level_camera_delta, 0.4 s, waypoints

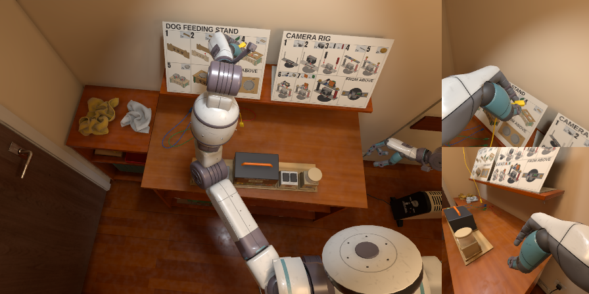R 707 1211 442, -49 86 -14, -45 -11 89, 19, tips 21 31 153, 22 85 155, 9 55 93. L 62 737 653, 53 66 53, 67 5 -74, 0, tips 22 -44 153, 24 -72 155, 9 -56 79. Base. Camera 2181, 1 93 38, 100 -1 0

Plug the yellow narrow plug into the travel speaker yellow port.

R526502495504497501501t500499500i500500500m500500499 L504496503500500499501t504477491i504524491m500500500 B500500500
